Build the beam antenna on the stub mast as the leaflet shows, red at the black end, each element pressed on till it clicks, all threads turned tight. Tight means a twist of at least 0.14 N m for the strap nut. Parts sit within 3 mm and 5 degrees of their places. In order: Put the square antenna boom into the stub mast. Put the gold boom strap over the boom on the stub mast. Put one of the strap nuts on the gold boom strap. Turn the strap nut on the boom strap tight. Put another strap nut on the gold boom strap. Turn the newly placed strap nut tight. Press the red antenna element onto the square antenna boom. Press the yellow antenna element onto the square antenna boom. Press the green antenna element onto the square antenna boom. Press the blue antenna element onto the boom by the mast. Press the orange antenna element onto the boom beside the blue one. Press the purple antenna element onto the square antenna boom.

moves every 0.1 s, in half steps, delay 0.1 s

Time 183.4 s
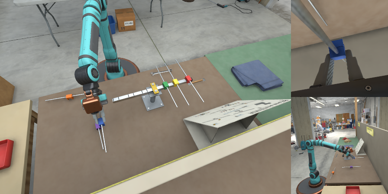C558 R450656312523562425595500530024

R595446605501498498500
R596450606
R599454605
R603462604500498500500
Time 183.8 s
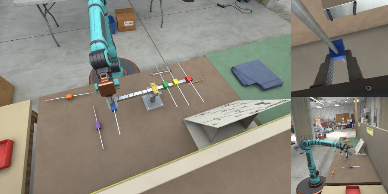C558 R467647330524562426595500531024

R606472601
R612490595
R615506588
R609522573501498498500
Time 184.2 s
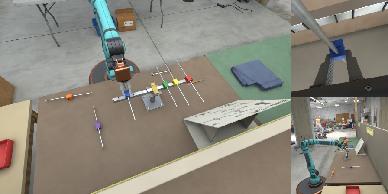C558 R484643345524562426595501531024

R599532557
R579536542
R560532528
R537522516500498500500
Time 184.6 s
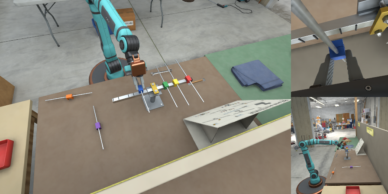C558 R499648354525562426595500531024

hold
R507504504
hold
hold
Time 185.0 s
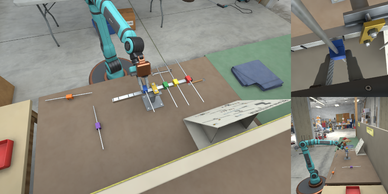C558 R503650355525562426595500532024

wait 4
R497498501
hold
hold
R497500501
R497502503
R497506503
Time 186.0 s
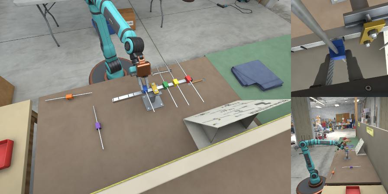C558 R502651355525562426595500532024

R497510503
R497512501
R497512501
R499512502
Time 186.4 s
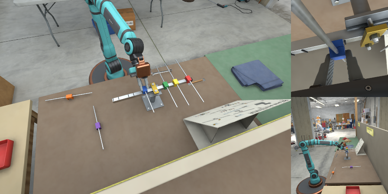C558 R502653355525562426595500532024

R499512502
R499512502
R500512500
R500510500
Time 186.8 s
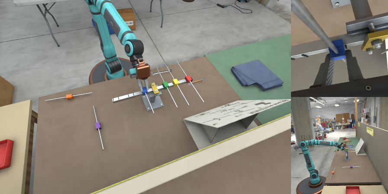C558 R502655355525562426595500532024

R498510499
R498514499502500501500
R499518497
R499522497
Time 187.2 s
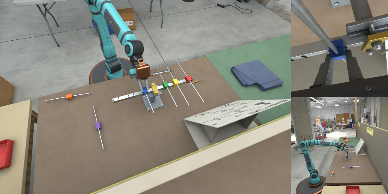C558 R502655355526561425595500533024

R499524496
R497498501500500500500
R497498501502500501500
hold
hold
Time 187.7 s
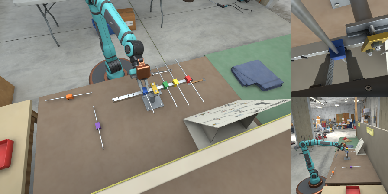C558 R502655355526562426595500533024

hold
hold
R497496501
R497494503
R497494503502500501500
hold
hold
hold
R497498501500500500500
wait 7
R499498502500500500516
hold
hold
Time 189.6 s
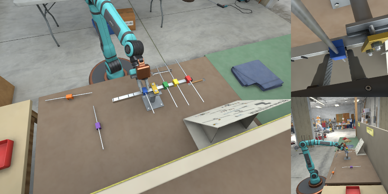C558 R502655355526562426595500533040

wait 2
R497486501
R497466503502500501503
R489448502502504501500
R480436504502510501500
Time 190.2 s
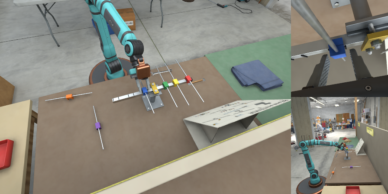C558 R502654355526562426595500533043

R452442505500520500500
R418460505500532500500
R389482507500542500500
R374504508502550500500
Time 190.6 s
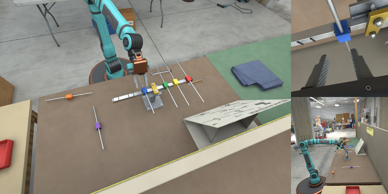C558 R494645356517563424598500522043

R368520509502552500500
R368528510502554500500
R367532511502554500500
R368536512502554502500
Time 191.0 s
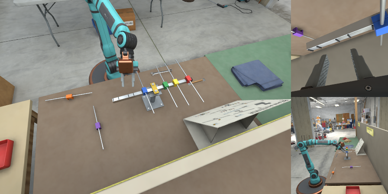C558 R474648357496564423600499495043

R369540512502554502500
R368540513502554502500
R370540514502554500500
R371538516502554499500
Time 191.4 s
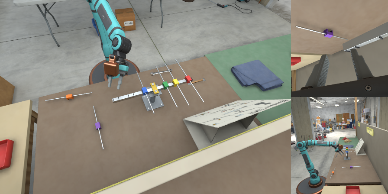C558 R454654359475565428594500467043

R370538515502554499500
R370540516503554501500
R371540516503554501500
R372540518503554501500
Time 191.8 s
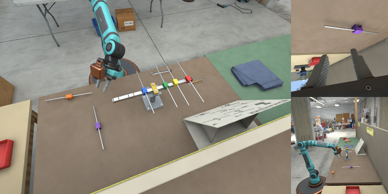C558 R434660361456566439581499441043

R372540518503554500500
R373540518503554500500
R373540520500554500500
R374542520500554500500
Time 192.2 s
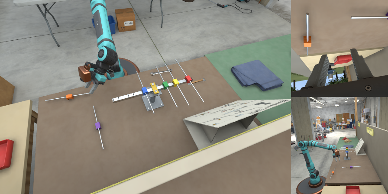C558 R414667363441567454561500421043

R376544519501554498500
R379546518503554499500
R383548516503548499500
R394550513502538501500
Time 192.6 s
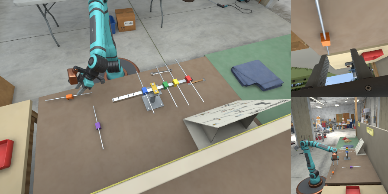C558 R395674365431568473536500407043

R410548509500526500500
R432546505
R456534503
R477520503
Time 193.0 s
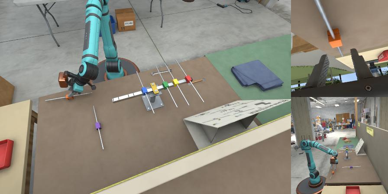C558 R382681367429568483523500403043

hold
R498502502
hold
hold
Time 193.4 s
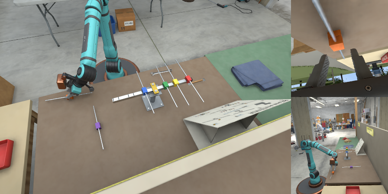C558 R380683366428568484522500403043

hold
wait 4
R497510503
R491522502500502500500
R489530502
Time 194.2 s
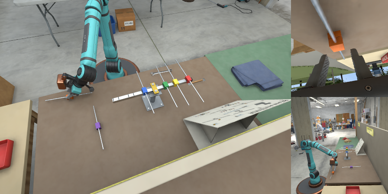C558 R379684367428568484522500403043

R490528500
R494518501
hold
hold
